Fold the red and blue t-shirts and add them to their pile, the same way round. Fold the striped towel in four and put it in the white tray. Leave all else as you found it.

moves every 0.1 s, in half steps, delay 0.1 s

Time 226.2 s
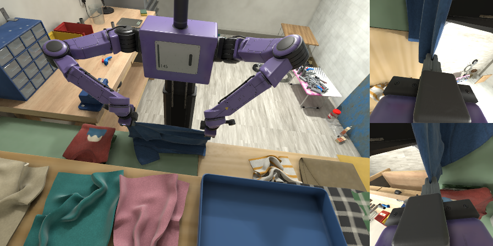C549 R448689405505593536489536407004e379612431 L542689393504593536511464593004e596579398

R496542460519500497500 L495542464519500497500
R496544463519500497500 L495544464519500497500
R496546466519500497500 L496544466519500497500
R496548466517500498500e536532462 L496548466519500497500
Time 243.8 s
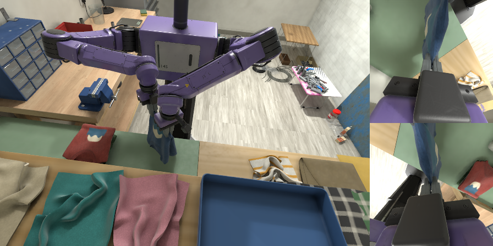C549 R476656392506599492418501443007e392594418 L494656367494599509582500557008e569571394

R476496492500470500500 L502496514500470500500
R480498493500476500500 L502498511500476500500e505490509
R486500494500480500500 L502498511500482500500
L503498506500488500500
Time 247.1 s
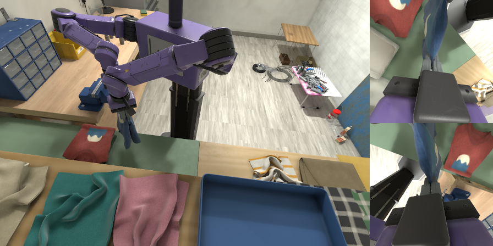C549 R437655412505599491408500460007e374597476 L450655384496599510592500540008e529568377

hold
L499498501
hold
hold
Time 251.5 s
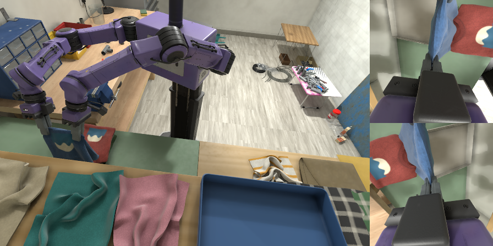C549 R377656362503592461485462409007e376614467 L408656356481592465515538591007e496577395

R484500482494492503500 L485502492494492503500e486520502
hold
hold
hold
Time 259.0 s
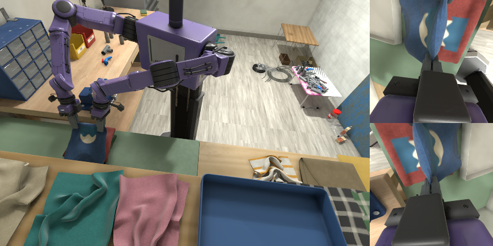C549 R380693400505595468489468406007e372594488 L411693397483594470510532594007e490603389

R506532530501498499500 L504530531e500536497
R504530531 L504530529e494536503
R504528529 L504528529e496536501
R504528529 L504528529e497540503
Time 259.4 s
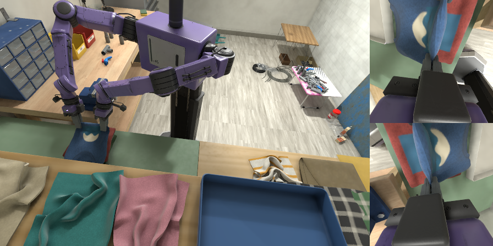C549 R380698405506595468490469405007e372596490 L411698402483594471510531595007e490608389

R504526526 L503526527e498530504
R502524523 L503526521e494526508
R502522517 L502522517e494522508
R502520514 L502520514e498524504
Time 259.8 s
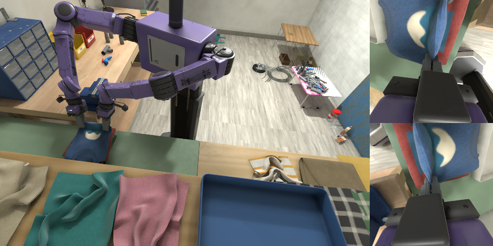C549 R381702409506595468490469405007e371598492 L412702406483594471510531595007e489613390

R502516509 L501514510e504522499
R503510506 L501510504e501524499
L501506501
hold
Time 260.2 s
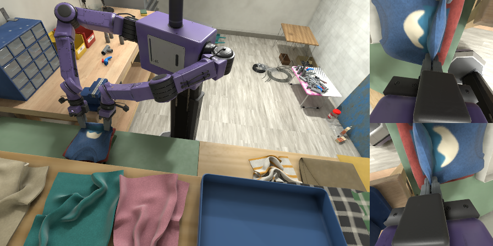C549 R381705411506595468490469405007e371599492 L412705408483594471510531595007e489617390

hold
hold
R500500500
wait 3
R499498501501502501507 L501498501500500500506
R499498501501502501527 L501496501500500500527
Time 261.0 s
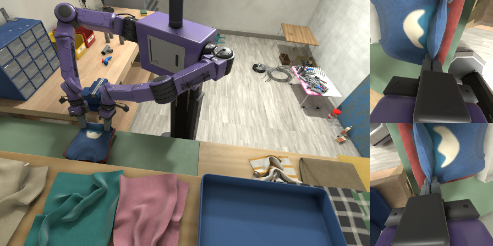C549 R381706411506595468490469405007e371599492 L412706408483594471510531595007e490618390

R500492503 L501492504500502500500
R501488504503500500503 L501488504501502499503
R502476509507500499500 L501476510507502499500
R502466511510500499504 L501466513510500499503
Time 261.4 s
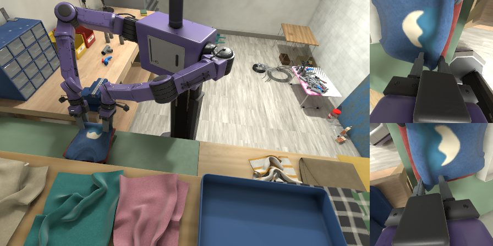C549 R381705412505595469489470405037e371598493 L412705409483594472511531595038e490617390

R502452514513500499500 L502452514513500499500
R502444511513500499507 L504444510513500499508e512476481
R503436503511500498500 L504436502511500498500e515476478
R500432492511500498507 L503432492511500498507e520474474
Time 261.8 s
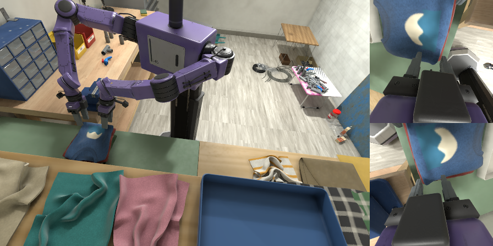C549 R381697414505597475489476404048e372595495 L412697411483596478511524596049e491614387

R501424477510500499500e506476495 L505424476510500499500e524468473
R499418466510500499506e511466479 L506418465510500499505e528462469
R500416459510500499500 L508416458507500499500e530464470
R501416456507500499503 L509418457507500499503
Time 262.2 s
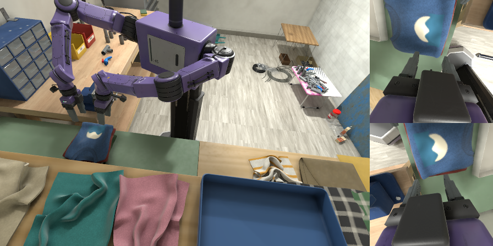C549 R381685411506598481489482402061e373590495 L413685408484597484511518598061e495608383

R500430459507498499500 L509430459
R499444466 L507446466504500499500
R500468479 L502466479
R500484492
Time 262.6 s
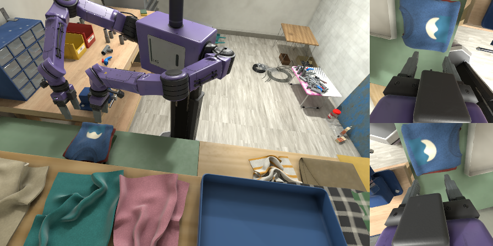C549 R381672404507599485489486402064e376584489 L415672401484598487511515598064e500603378

R499496499
hold
hold
hold
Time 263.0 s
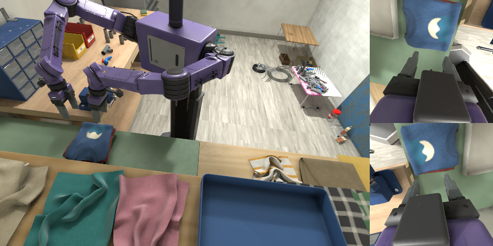C549 R381670403507599485489486402064e376583488 L414670400485598488511514598064e501602378

hold
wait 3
R513492499501504501497 L518490487500508497497
R529482496503508503493 L534480472500516494494e531498475
R547468489504512507500 L558466450499528490500e553494460
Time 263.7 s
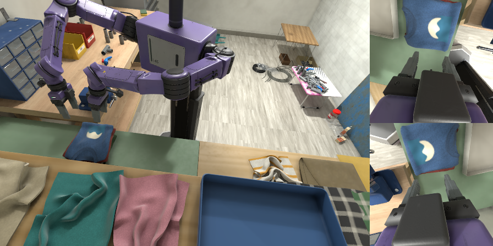C549 R381670403507599486489486402063e376582488 L415670399485598488512514598061e501601378

R562458484505516509496 L575460437499534487495e569490454
R570456482507518510500 L588456430499540484500e579486453
R575460481507520510497 L594460431499542484497e584484456
R576466479505520509500 L596466437499542484500e585490460
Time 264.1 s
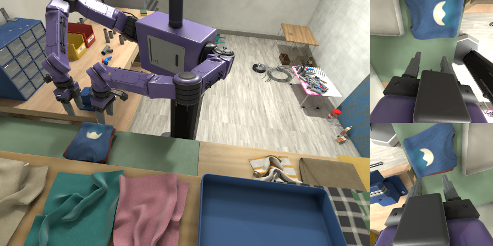C549 R392663400500599488479488403050e383573482 L428663388490599490534513593050e516599368

R577472478504522504500 L598472438499540487500e591494463
R579478477501526499500 L602478440496536490500e599498466
R581482473500530494500 L603482441496534493500e603502471
R584484470499534493500 L606484444496532496500e609506477
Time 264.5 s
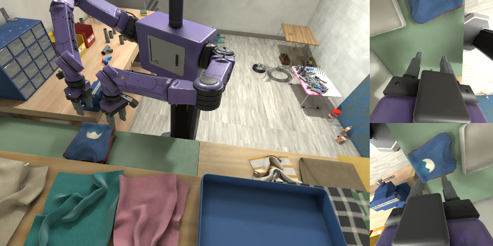C549 R403659397496599491468490406050e389567476 L443658379493599491553511584050e528599364

R585484466498536491497 L609486444496532496497e613508484
R585486463496536490500 L613488446496530496497e619512491
R585488460496534490500 L614490447496530496500e619512500
R587490459495534491500 L617490450496532496500e621516508
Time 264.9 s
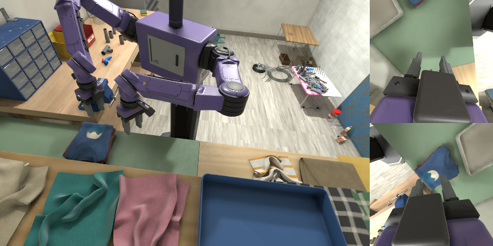C549 R418656392498599490449491415047e397562468 L461656369493599490569512572047e548600360

R588492457495534491500 L617492453496532496500e621520517
R583494457496532493500 L614494459497530497500
R575494461498530491500 L606496462497526497500
R561496466499524493500 L588498471499522496500
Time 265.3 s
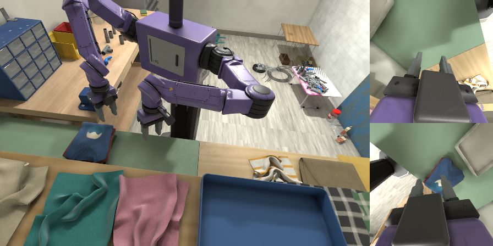C549 R433654384500599488432491427047e406559460 L481654361493599489581513558047e569603363

R547498474497518494500 L565500479499516496500
R526500484 L537500488
L517500495499504499500
R501500499499502499500
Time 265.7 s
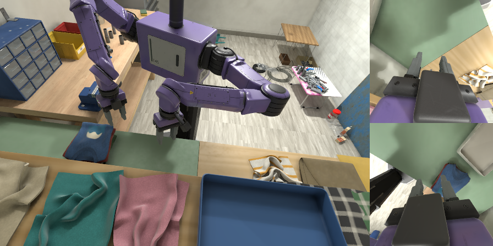C549 R442654379502599487424493436047e413559455 L494654357493599488587512549047e581605368

hold
L500500500
hold
B500500502
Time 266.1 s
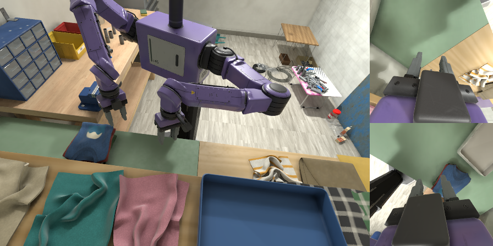C549 R442654379502599486423493437047e413559455 L494654357493599488587512548047e582605368

B500500508
B500500517
B500500527
R504500499 L504500499 B500500536
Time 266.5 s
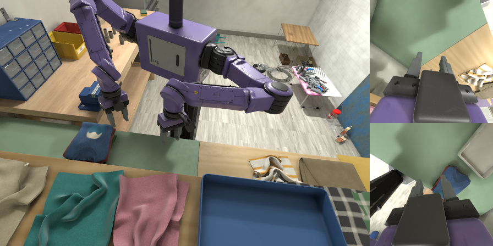C549 R445654377503599486425493434047e414559452 L498654357494599488585512551047e584605370

B500500544
B500500551
B500500558
L501500501 B500500564
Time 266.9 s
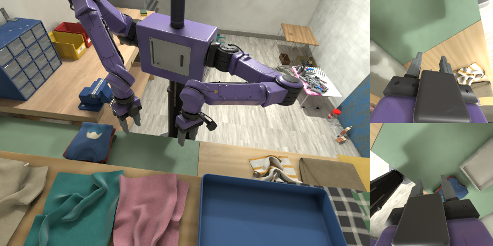C549 R460654370505599487435493424047e418559441 L516654357495599487577512562047e598605381

B500500569
R503498500 B500500574
B500500578
R501498501500498500500 B500500581
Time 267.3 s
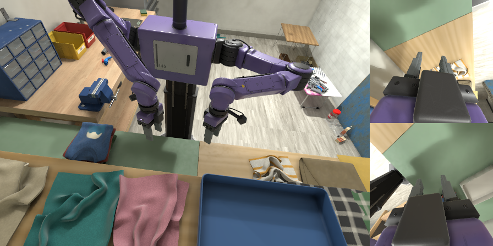C549 R484654363507599488453493412047e427559424 L541654362498599486563512577047e616605402

R501500501 B500500582
B500500583
B500500582
B500500581
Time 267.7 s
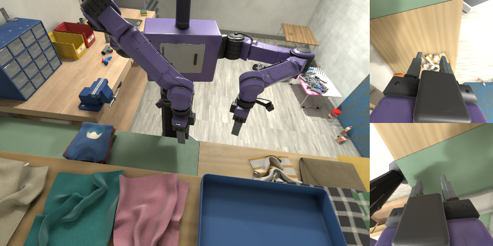C549 R514654361510599491476493403047e443559407 L569654375501599486542512590047e631605431

B500500579
B500500576
B500500571
B500500565
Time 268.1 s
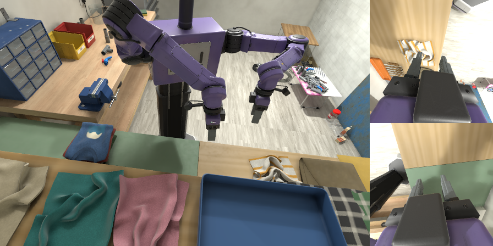C549 R541654367512599493499493400047e462559394 L591654392504599487520512597047e639605463

B500500559
R496500498 B500500552
B500500545
B500500537
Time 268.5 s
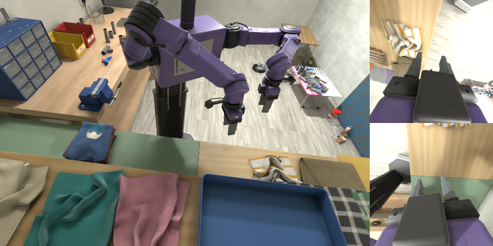C549 R559654374513599495516493402047e478559388 L605654408507599488503512599047e640605487

B500500528
R499498499500502500500 B500500519
L497500497 B500500510
R497500497
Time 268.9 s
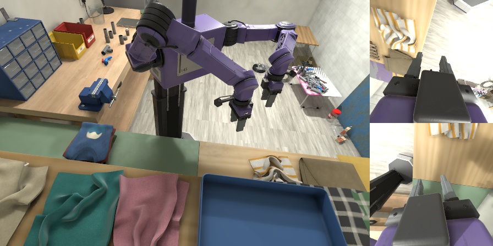C549 R567654379513599496523493403047e487559386 L610654417508599488495512599047e638605500

hold
R497500500
hold
hold
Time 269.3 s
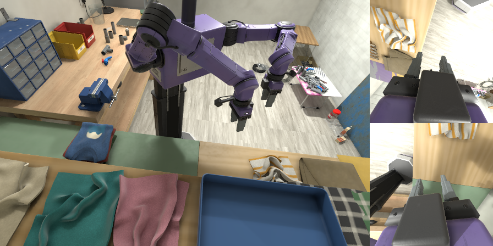C549 R567654379513599496523493403047e486559386 L610654416508599488495512599047e638605500

hold
R500500500
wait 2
R500504500 L500504500
R500514500e500514500 L500514500e500514500
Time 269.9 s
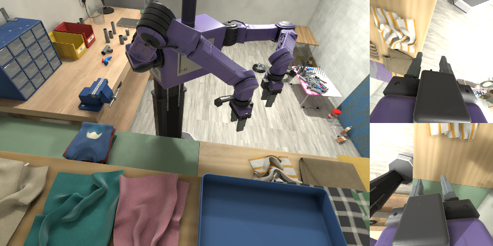C549 R567654379513599496523493403047e486559386 L610654416508599488495512599047e638605500

R500530500e500530500 L500530500e500530500
R500548500e500546500 L500548500e500546500
R500560500e503554500 L500560500e500554500
R500562500e503556500 L500562500e500558500
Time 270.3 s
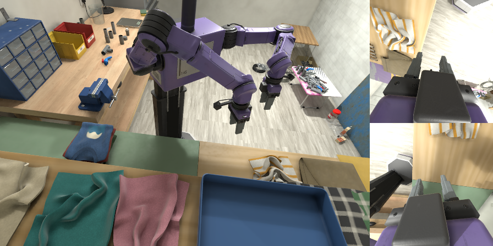C549 R567660379513599496523493403047e487563386 L610660416508599488495512599047e638609500

R500560500e501556499 L500560500e500556500
R500554500e500554500 L500554500e500554500
R499552501e500552500 L500552500e500552500
R500550500e499550501 L500550500e500552500
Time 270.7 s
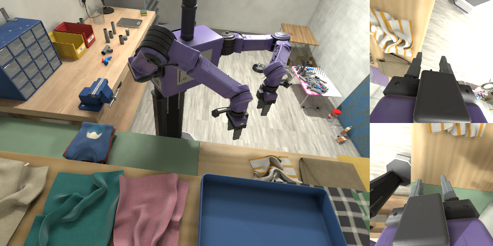C549 R567671379513599496523493403047e487575386 L610671416508599488495512599047e638621500

R500550500e499550501 L500550500e500552500
R500550500e497552500 L500550500e500552500
R500542500e494550500 L500542500e500550500
R500528500e493538501 L499528501e500536500
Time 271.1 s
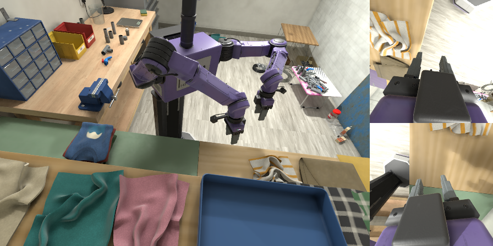C549 R567679379513599496523493403047e487581386 L610679416508599488495512599047e638628500

hold
hold
R499500501
hold
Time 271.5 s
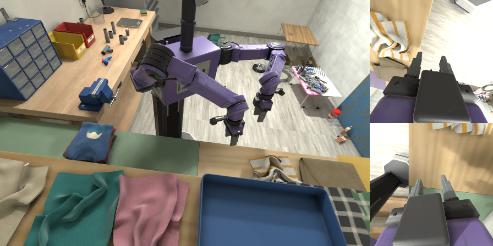C549 R567681379513599496523493403047e486586386 L610681416508599488495512599047e638632500

hold
R517510498 L518508481501500501500
R534518496 L539516462
R557530494503500500500 L564530439506500503500
R574538492504500499497 L578538426506500503500e498518445
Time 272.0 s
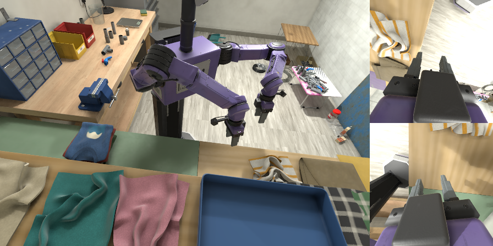C549 R570683379513599496523493403047e491589386 L613683413507599489495511599047e638633496

R581544491504500499500 L586544419507500505500e496522436
R578546491504500499500 L583546419506500503500e493526433
R574546492504502499500 L580544424506500503500
R570546493 L574546430506500503497
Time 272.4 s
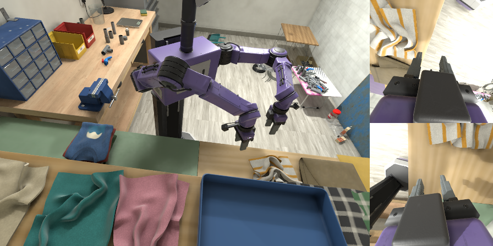C549 R583690377513599499523497403044e503599385 L628690399504600494495506600047e637637484

R565548495503502497500 L569546437506500503500
R563548494503500497500 L566548442506502503500
R557548494504500499500 L560548450506502503500
R551548494 L554548456e476528441
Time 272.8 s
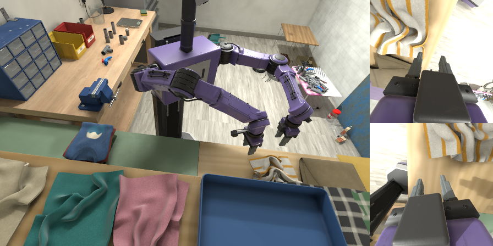C549 R595698376513599502522499403044e513611386 L640698389501600498495502600044e634640472

R546548494501500499500 L549548461501500501500e474532445
R543550493 L546550464
R540550493 L542550469
R536552495 L538552473
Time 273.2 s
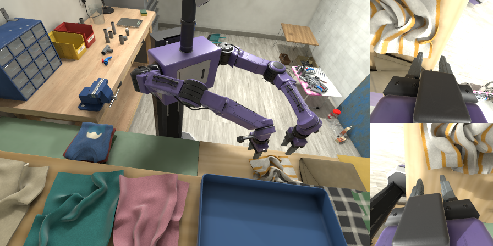C549 R602706375513599503522500403044e518620387 L647706383500600500495500600044e630644464

R531548496 L532548479
R526544496 L526544481
R519536497 L519536488
R513528499 L515526492
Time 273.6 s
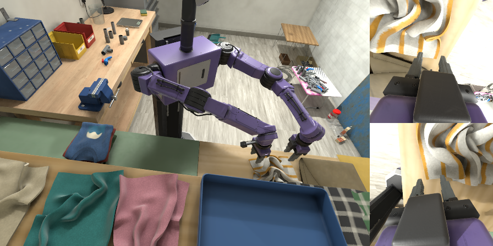C549 R608715375513599503522500403044e524634392 L654715378499600500495500600044e624648455

R507516499 L507516496
hold
hold
hold
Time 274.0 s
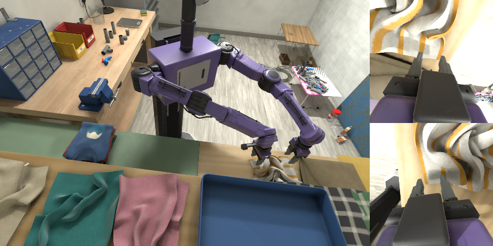C549 R609718375513599503522500403044e525637393 L655718378500600500495500600044e623649454

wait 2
R499508499500502500500 L499506501
R497514497500504500500 L499514501
R499520496 L499522501
R499520496501504499500 L499522499
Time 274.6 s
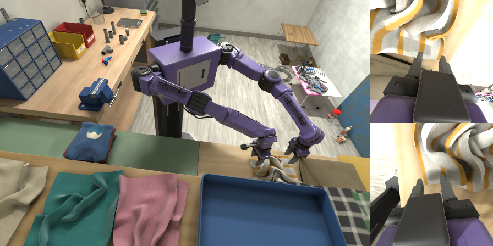C549 R609719374513599503522500402044e525637393 L655719378500600500495500600044e623650454

R499522496501504499500 L497522500
R497520494500506500500 L497520500503500500500
L499514501
R499506499500502500500
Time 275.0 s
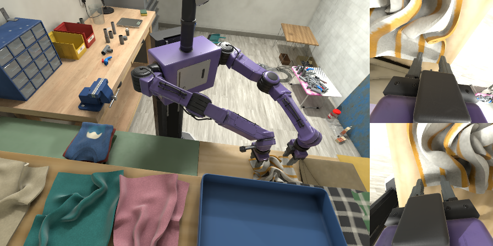C549 R609723373514599503519500402044e525640394 L655723378500600500495500600044e622651453

L500502500
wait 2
R500500500
R500502500 L500502500
R500506500 L500506500
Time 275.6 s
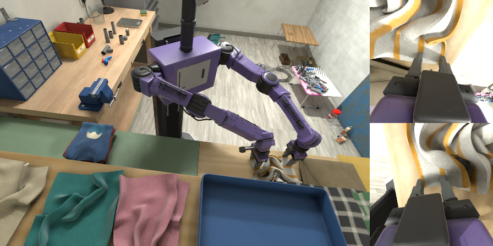C549 R609723373514599503518500402044e525641394 L655724378500600501495499600044e621652452

R500508500 L500508500
R501510501 L500508500
R501510501 L500508500
R501508501 L500508500
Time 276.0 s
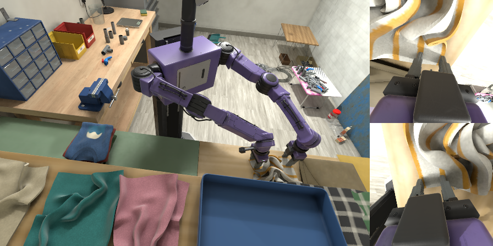C549 R609725373514599503518500402044e525642394 L655725378500600501495499600044e620652452

R500508500 L500508500
R501508501500500500492 L500510500500500500493
R501510501 L500510500
L500508500500500500500
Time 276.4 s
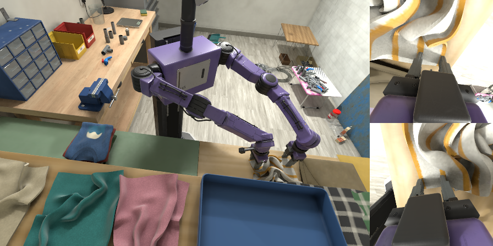C549 R609725373514599502518500402044e526644395 L655726378500600500495500600037e620653451

R501508501
hold
L500510500
R501508499501500501496 L500510500500500500495
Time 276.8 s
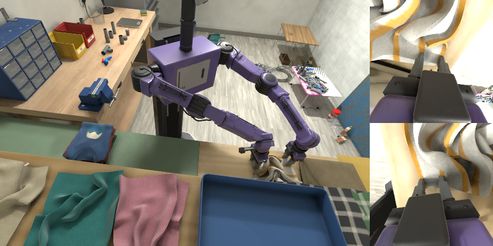C549 R609726373514599502518500402037e526644395 L655726378500600500495500600037e620653451

L499508501
hold
R501508501501500499500
R501508501501500499494 L501510501501500501495
